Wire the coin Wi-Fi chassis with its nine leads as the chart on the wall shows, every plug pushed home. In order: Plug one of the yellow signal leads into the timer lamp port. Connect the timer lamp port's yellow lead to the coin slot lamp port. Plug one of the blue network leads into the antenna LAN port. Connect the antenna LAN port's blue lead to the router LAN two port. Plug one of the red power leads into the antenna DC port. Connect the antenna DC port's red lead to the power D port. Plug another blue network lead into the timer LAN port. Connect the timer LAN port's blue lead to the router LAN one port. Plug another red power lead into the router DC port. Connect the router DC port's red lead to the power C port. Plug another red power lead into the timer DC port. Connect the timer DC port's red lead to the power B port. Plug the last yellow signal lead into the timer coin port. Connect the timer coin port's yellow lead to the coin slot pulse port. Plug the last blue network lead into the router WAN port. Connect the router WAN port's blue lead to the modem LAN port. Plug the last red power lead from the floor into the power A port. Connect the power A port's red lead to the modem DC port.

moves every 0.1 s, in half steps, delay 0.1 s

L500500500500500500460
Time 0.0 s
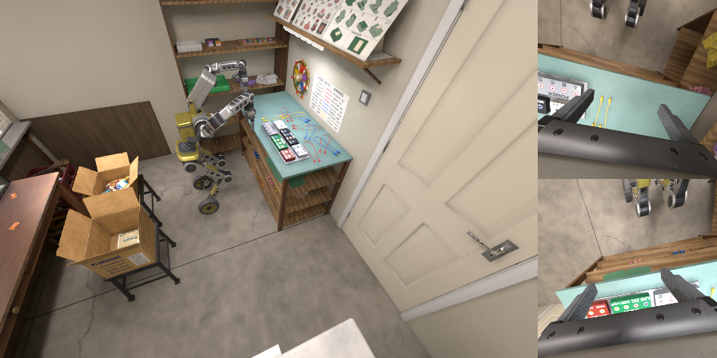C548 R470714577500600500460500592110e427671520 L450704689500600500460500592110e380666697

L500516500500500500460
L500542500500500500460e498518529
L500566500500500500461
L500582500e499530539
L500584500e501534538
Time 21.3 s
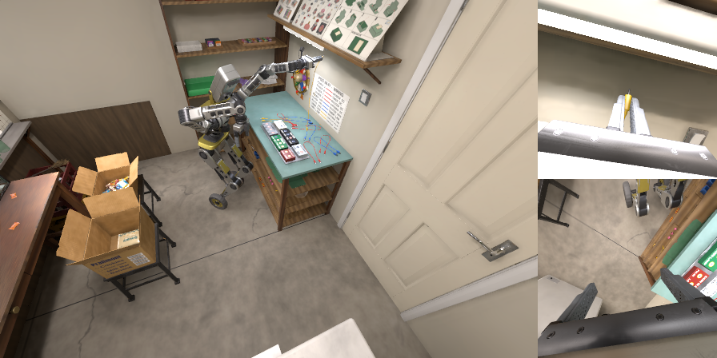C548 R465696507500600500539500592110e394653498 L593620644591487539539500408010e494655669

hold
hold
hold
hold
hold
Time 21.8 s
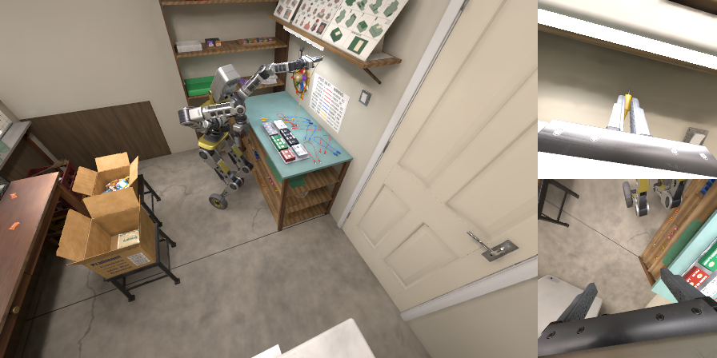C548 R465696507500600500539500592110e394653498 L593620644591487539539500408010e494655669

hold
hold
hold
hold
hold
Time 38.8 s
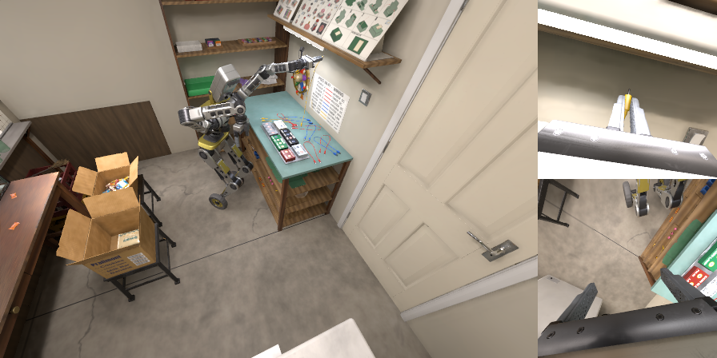C548 R465696507500600500539500592110e394653498 L593620644591487539539500408010e494655669

hold
hold
hold
hold
hold
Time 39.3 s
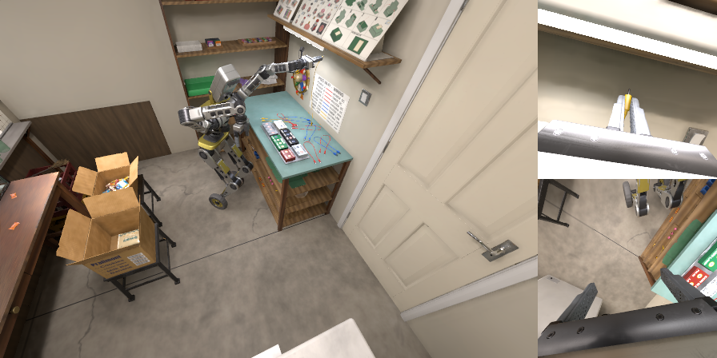C548 R465696507500600500539500592110e394653498 L593620644591487539539500408010e494655669

hold
hold
hold
hold
hold
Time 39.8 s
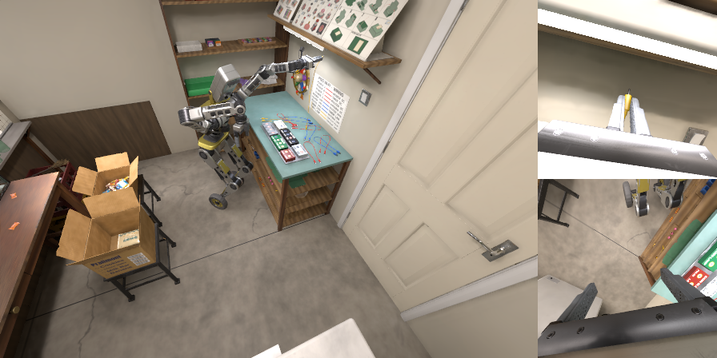C548 R465696507500600500539500592110e394653498 L593620644591487539539500408010e494655669

hold
hold
hold
hold
hold
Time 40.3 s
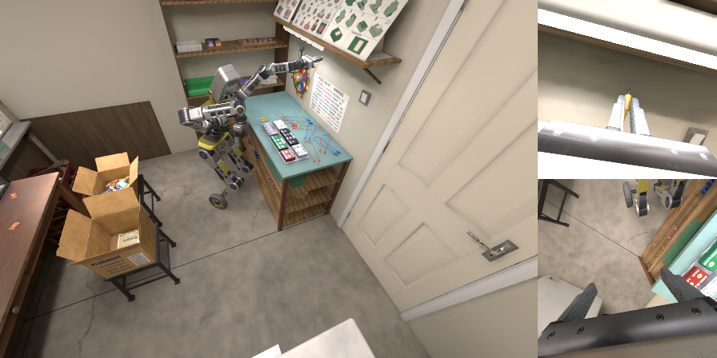C548 R465696507500600500539500592110e394653498 L593620644591487539539500408010e494655669

hold
hold
hold
hold
hold
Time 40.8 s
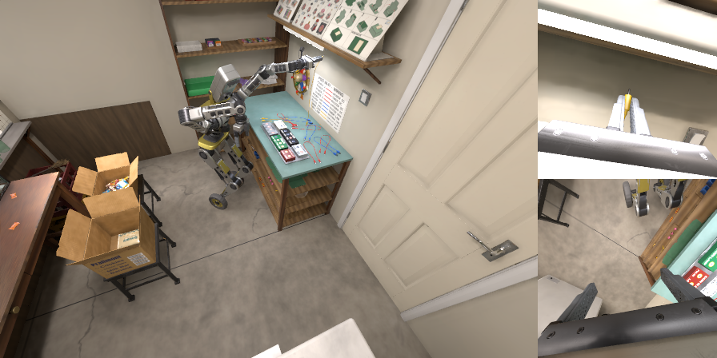C548 R465696507500600500539500592110e394653498 L593620644591487539539500408010e494655669

hold
hold
hold
hold
hold
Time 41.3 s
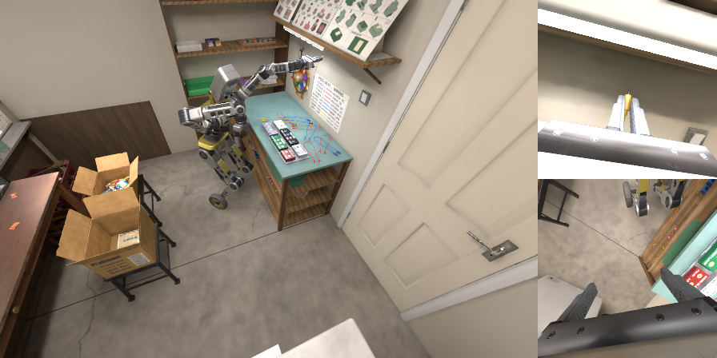C548 R465696507500600500539500592110e394653498 L593620644591487539539500408010e494655669

hold
hold
hold
hold
hold
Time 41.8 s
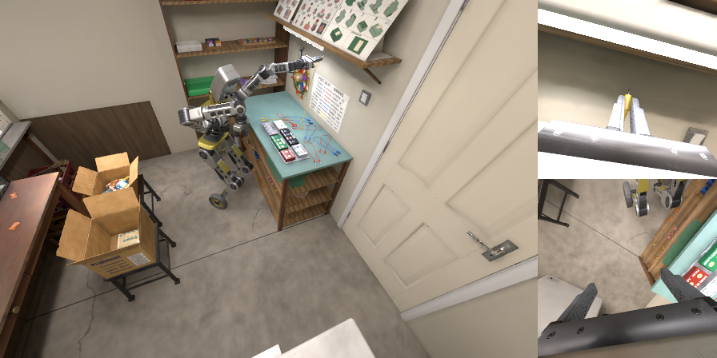C548 R465696507500600500539500592110e394653498 L593620644591487539539500408010e494655669

hold
hold
hold
hold
hold
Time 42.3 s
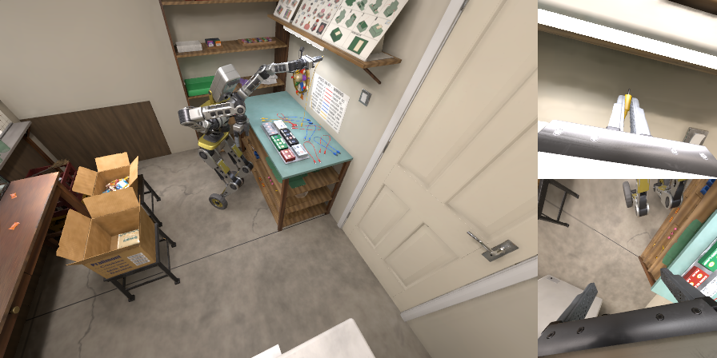C548 R465696507500600500539500592110e394653498 L593620644591487539539500408010e494655669

hold
hold
hold
hold
hold
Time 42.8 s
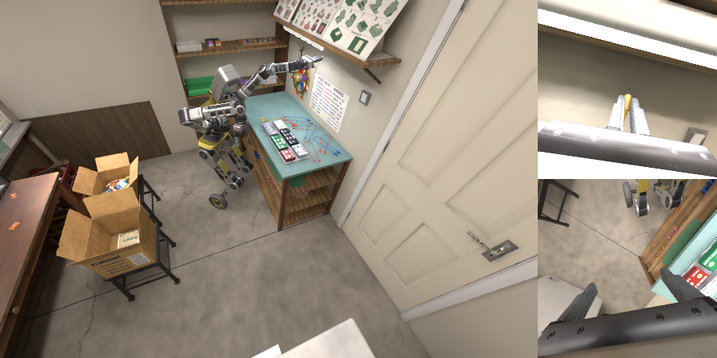C548 R465696507500600500539500592110e394653498 L593620644591487539539500408010e494655669

hold
hold
hold
hold
hold
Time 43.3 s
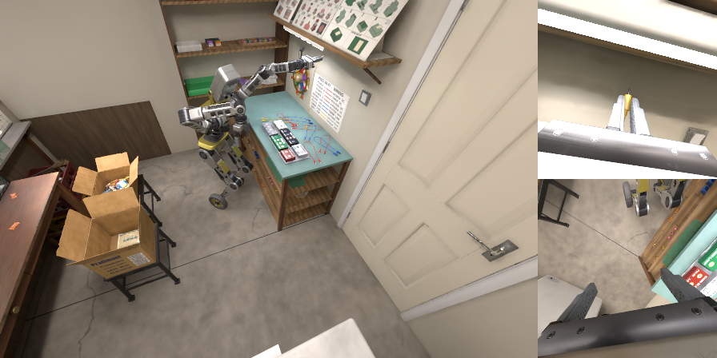C548 R465696507500600500539500592110e394653498 L593620644591487539539500408010e494655669

hold
hold
hold
hold
hold
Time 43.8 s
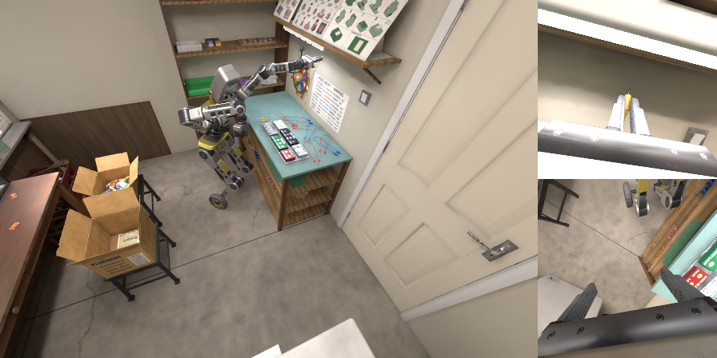C548 R465696507500600500539500592110e394653498 L593620644591487539539500408010e494655669

hold
hold
hold
hold
hold
